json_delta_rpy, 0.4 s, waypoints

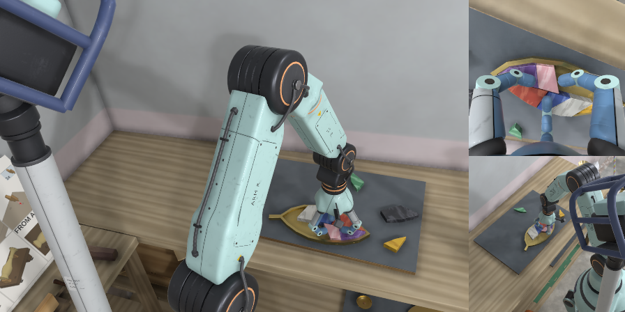R 355 -189 36, 0 0 -100, 35 94 0, 39, tips 0 -28 132, 24 14 133, -23 14 132. Base. Camera -402 -207 900, 74 25 -62, 22 -97 -13

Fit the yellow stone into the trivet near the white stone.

{"arm": {"position": {"x": -1.9, "y": -11.1, "z": 19.6}, "rotation": {"roll": 0.0, "pitch": 0.0, "yaw": -8.5}, "grip": 0.25, "thumb": {"thumb_x": 0.0, "thumb_y": 3.0, "thumb_z": -1.0}, "index": {"index_x": -4.0, "index_y": -2.0, "index_z": -2.0}, "middle": {"middle_x": 2.6, "middle_y": -2.2, "middle_z": -1.0}}, "base": {"forward": -0.1, "left": 0.0, "turn_left": 0.0}}
